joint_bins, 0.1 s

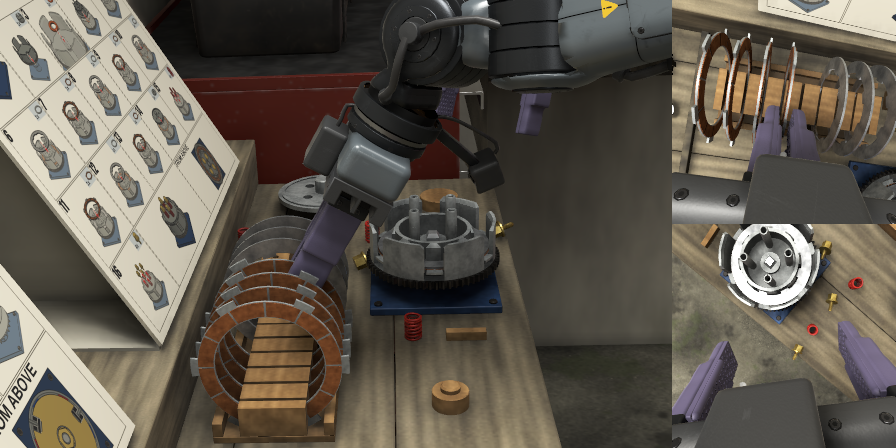R joints -13 -6 3 103 -45 -74 -10, 384 -128 151, 22 26 -94, 77 -64 0, 94. L joints 12 12 -36 76 3 -55 35, 544 128 110, 50 0 -87, 0 -100 0, 10. Torso joints 786. Base. Camera 472 873 468, 6 -92 -40, -100 -5 -5

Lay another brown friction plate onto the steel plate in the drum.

128 128 128 128 128 128 128 254 128 128 128 128 128 128 128 0 128 128 128 128
